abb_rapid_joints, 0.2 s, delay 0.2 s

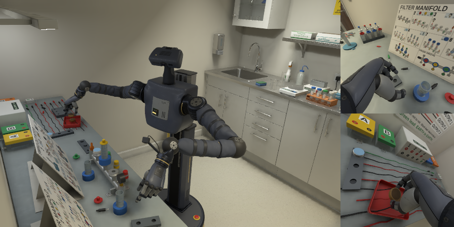R joints 127 124 -110 117 -126 80 -142, 313 -623 82, 0 0 -100, 70 -72 0, 21, tips 14 22 124, 15 71 125, 6 45 62, -10 43 56, -22 42 51. L joints 59 65 -54 106 48 -63 92, 622 329 115, 35 -42 -84, -77 -64 0, 32, tips 15 -15 124, 15 -79 126, 7 -43 74, -10 -40 66, -21 -39 59. Torso joints 636. Base. Camera 1217 929 793, -73 -57 -38, -63 78 4
T_ROB_R: MoveAbsJ [127.2,124.1,-109.9,116.7,-125.9,80.0,-142.0], vmax, fine, tool0;
T_ROB_R: g_MoveTo 20.7;
T_ROB_R: Set_thumb [14.0,22.4,123.8];
T_ROB_R: Set_index [15.2,70.9,125.1];
T_ROB_R: Set_middle [6.4,45.3,62.4];
T_ROB_R: Set_ring [-10.1,42.6,56.1];
T_ROB_R: Set_little [-21.9,41.6,50.8];
T_ROB_L: MoveAbsJ [59.0,65.4,-54.2,106.2,47.9,-63.5,91.9], vmax, fine, tool0;
T_ROB_L: g_MoveTo 31.6;
T_ROB_L: Set_thumb [15.1,-14.5,124.4];
T_ROB_L: Set_index [14.6,-79.1,125.6];
T_ROB_L: Set_middle [6.7,-43.1,74.0];
T_ROB_L: Set_ring [-10.1,-40.1,65.9];
T_ROB_L: Set_little [-21.2,-38.8,59.4];
Set_torso [636.2];
Set_base [0.0,0.0,0.0];

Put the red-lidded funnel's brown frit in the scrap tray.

T_ROB_R: MoveAbsJ [127.1,125.7,-114.0,116.6,-128.6,76.4,-141.2], vmax, fine, tool0;
T_ROB_R: g_MoveTo 5.7;
T_ROB_R: Set_thumb [14.4,34.7,121.0];
T_ROB_R: Set_index [16.6,58.3,122.3];
T_ROB_R: Set_middle [6.4,44.4,63.0];
T_ROB_R: Set_ring [-10.3,42.8,55.9];
T_ROB_R: Set_little [-21.3,41.2,51.1];
T_ROB_L: Set_thumb [15.3,-14.6,124.5];
T_ROB_L: Set_index [14.6,-79.2,125.6];
T_ROB_L: Set_middle [6.7,-43.1,74.1];
T_ROB_L: Set_ring [-10.2,-39.9,65.9];
T_ROB_L: Set_little [-20.9,-38.8,59.5];
Set_base [0.1,0.0,0.0];
